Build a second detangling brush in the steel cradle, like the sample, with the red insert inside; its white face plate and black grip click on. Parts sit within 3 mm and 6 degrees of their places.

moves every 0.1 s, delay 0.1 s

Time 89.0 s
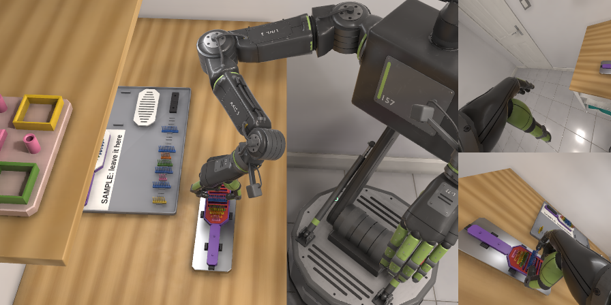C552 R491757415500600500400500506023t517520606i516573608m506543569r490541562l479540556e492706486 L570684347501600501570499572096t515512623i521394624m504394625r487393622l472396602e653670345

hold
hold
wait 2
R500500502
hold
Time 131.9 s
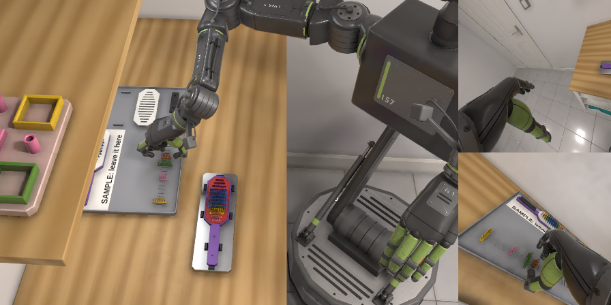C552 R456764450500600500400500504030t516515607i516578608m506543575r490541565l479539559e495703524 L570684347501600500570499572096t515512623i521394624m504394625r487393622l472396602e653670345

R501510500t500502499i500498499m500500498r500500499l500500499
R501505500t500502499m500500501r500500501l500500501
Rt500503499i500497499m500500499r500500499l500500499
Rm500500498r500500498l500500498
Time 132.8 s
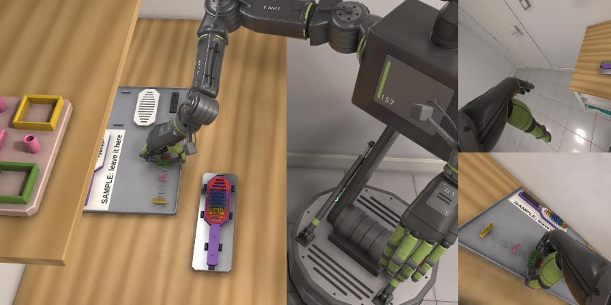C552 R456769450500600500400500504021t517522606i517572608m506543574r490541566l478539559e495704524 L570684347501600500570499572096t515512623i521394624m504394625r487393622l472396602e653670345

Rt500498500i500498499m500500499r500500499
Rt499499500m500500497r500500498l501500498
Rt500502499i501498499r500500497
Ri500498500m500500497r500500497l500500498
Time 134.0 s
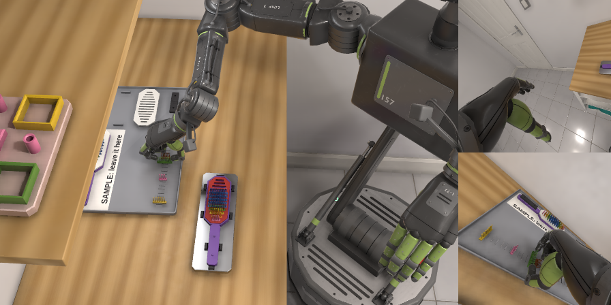C552 R456765449500600500400500504019t517522606i517570608m506543569r490541562l479540556e495703524 L570684347501600500570499572096t515512623i521394624m504394625r487393622l472396602e653670345

R532473480
R546489470501501500500e490497470
R552497466501502500500
R552499466500502500500
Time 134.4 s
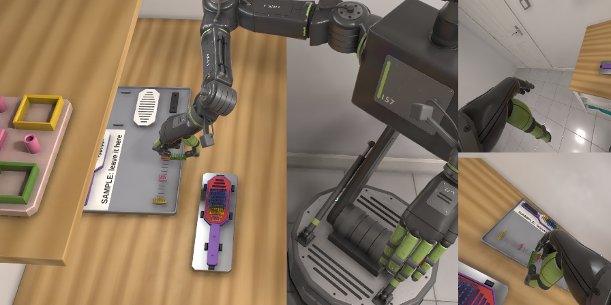C552 R469754442500600500400500505019t517522606i517570608m506543569r490541562l479540556e493701518 L570684348501600500570499572096t515512623i521394624m504394625r487393622l472396602e653670345

R546502471
R537504477500501499500
R523507486
R510510494
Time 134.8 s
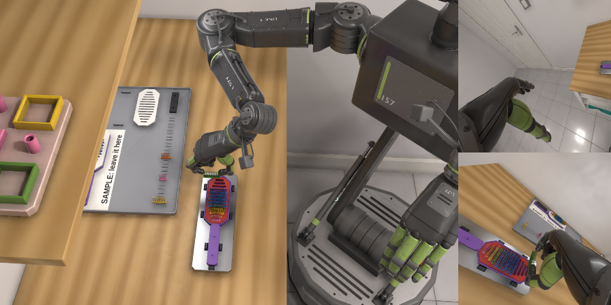C552 R489755429500600500400500507019t517522606i517570608m506543569r490541562l479540556e491704501 L570684347501600501570499572096t515512623i521394624m504394625r487393622l472396602e653670345

R503507499500500500500
hold
hold
hold
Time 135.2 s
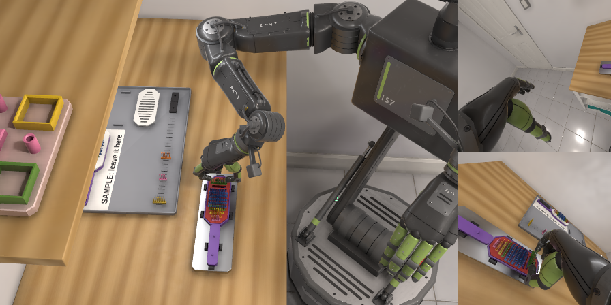C552 R492758427500600500400500508019t517522606i517570608m506543569r490541562l479540556e491706498 L570684347501600500570499572096t515512623i521394624m504394625r487393622l472396602e653670345

hold
hold
hold
hold
R500499501
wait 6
R501505501
R501511501
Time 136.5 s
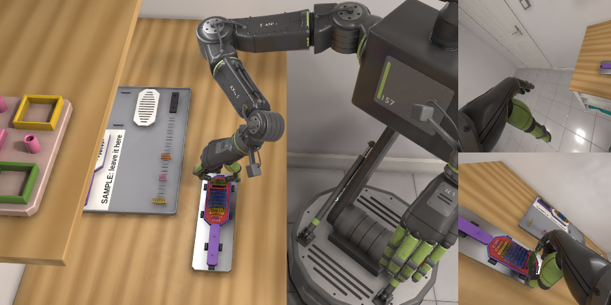C552 R492758427500600500400500508019t517522606i517570608m506543569r490541562l479540556e491706498 L570684347501600501570499572096t515512623i521394624m504394625r487393622l472396602e653670345

R500512500
R500510500
R501508501
R501505501e500498499
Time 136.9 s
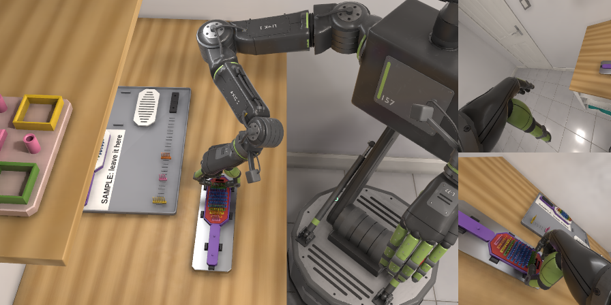C552 R492763427500600500400500508019t517522606i517570608m506543569r490541562l479540556e491708498 L570684347501600501570499572096t515512623i521394624m504394625r487393622l472396602e653670345

R501502501e500498499
hold
hold
hold
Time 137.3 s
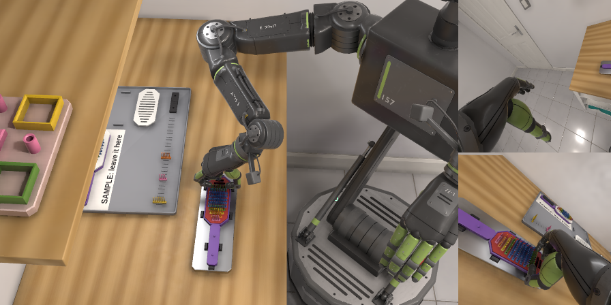C552 R492764428500600500400500508019t517522606i517570608m506543569r490541562l479540556e491708498 L570684347501600500570499572096t515512623i521394624m504394625r487393622l472396602e653670345

Ri500498500
Rt500501500i500499500
Rt500498500i500502500
Rt499495500i500504499
Rt499496500
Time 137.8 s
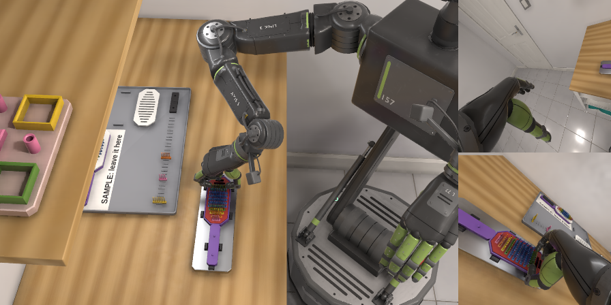C552 R492764428500600500400500508020t517522607i517571608m506543569r490541562l479540556e491708498 L570684347501600501570499572096t515512623i521394624m504394625r487393622l472396602e653670345

Rt500499500i500503500m500500501r500500501l500500501
Rm500500503r500500502l500500502
Rm500500504
Rr500500502
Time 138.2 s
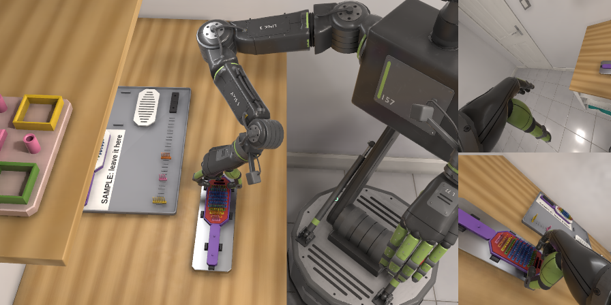C552 R492764428500600500400500508025t516519606i517575608m506543571r490541563l478540557e491708498 L570684347501600501570499572096t515512623i521394624m504394625r487393622l472396602e653670345

Rm500500502l500500501
R500494500
R500486500r500499501l500499501
R493480500
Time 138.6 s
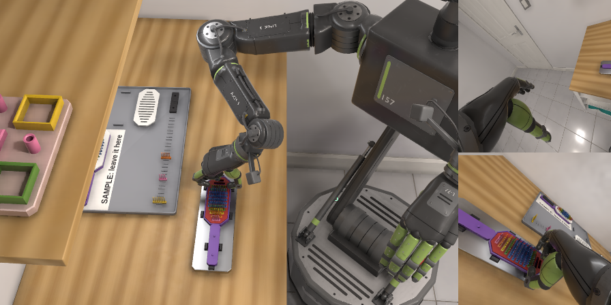C552 R492764427500600500400500508025t517519606i517575608m506543574r490541565l478540558e491708498 L570684347501600501570499572096t515512623i521394624m504394625r487393622l472396602e653670345

R481480498r500499501l501499501
R466485495500499500500
R452492493
R446497493500499500500e500495500
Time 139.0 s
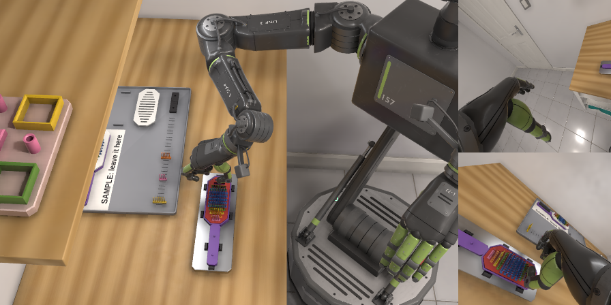C552 R483756426500600500400500507025t517519606i517575608m506543574r490540566l479539560e491704499 L570684347501600500570499572096t515512623i521394624m504394625r487393622l472396602e653670345

R446499493500498500500e499494497
R454504493
R466512495499499501500
R479514497
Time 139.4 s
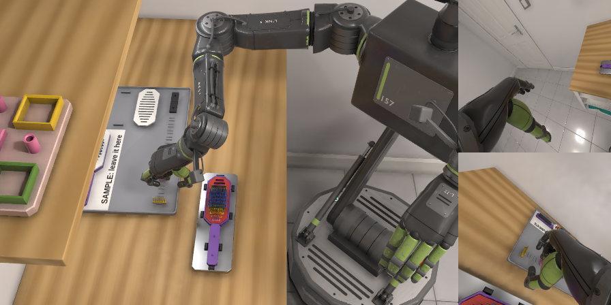C552 R461757422501600501400501505025t517519606i517575608m506543574r490540566l479539560e490703498 L570685347501600501570499572096t515512623i521394624m504394625r487393622l472396602e653671345

R491515500
R499510500
R501504500
hold
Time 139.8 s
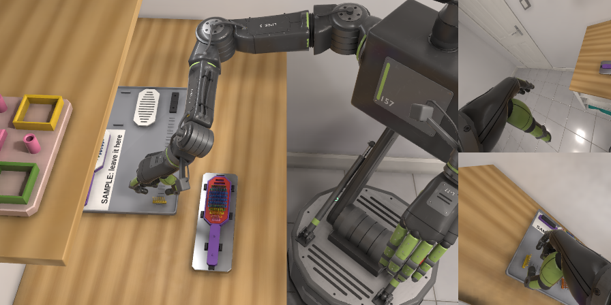C552 R455763421500600500400500505025t517519606i517575608m506543574r490540566l479539560e491705497 L570684347501600500570499572096t515512623i521394624m504394625r487393622l472396602e653670345

hold
hold
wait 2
R501505500t500501500i500498499
R502511500t500502500i500497499m500500498r500501498l500500498
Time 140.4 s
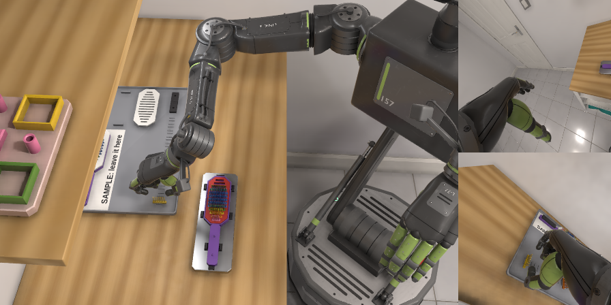C552 R455763421500600500400500505025t517519606i517575608m506543574r490540566l479539560e491705497 L570684347501600501570499572096t515512623i521394624m504394625r487393622l472396602e653670345

R502513501t500501500i500499500m500501500r500501500l501500500
R501510501t500501500i500499500m500500499r500500499l500500499
R501505500t500499500m500500501r500500501l500500501
Rt500501500i500497500m500500499r500500499l500500499
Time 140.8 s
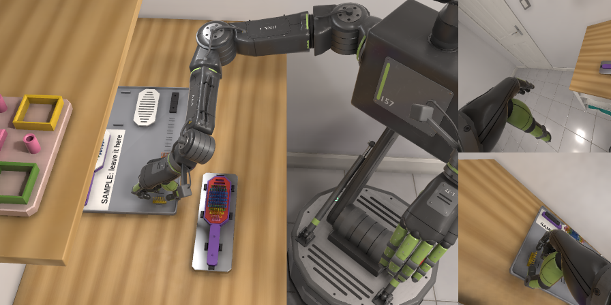C552 R455769421500600500400500505022t517521606i517573607m506544573r490540565l479539559e491708496 L570684347501600501570499572096t515512623i521394624m504394625r487393622l472396602e653670345

Ri500500501m500500501r500500501l500500501
hold
Rt501505500i501495500
hold
Ri500494500
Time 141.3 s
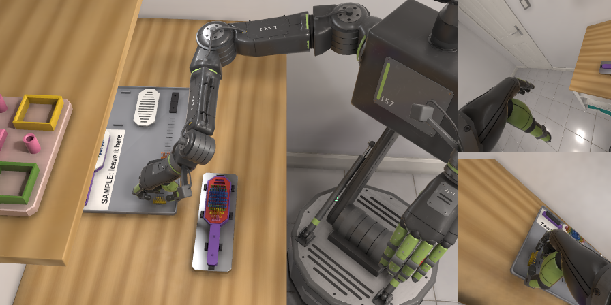C552 R455769421500600500400500505020t517522607i517571608m506544574r490540566l478539560e491708496 L570684347501600500570499572096t515512623i521394624m504394625r487393622l472396602e653670345

Rt499500500i500499500
Ri500498499m500500499r500500499l501500499
Rm500500497r500500497l501501498
Rt500502499i500497499l501500497
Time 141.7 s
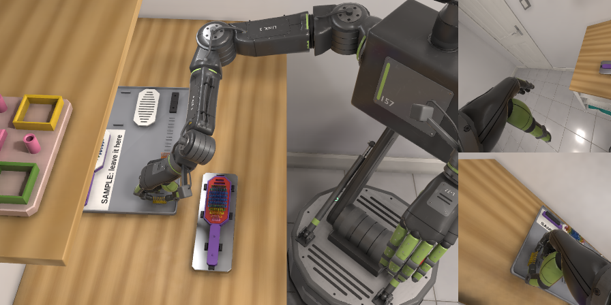C552 R455769421500600500400500505016t517524607i517567608m506544574r490540566l479539560e491708496 L570684347501600500570499572096t515512623i521394624m504394625r487393622l472396602e653670345

Rt501502499m500500497r500500497l500500498
Rt501502499r500501498l500500498
hold
Rm500500499
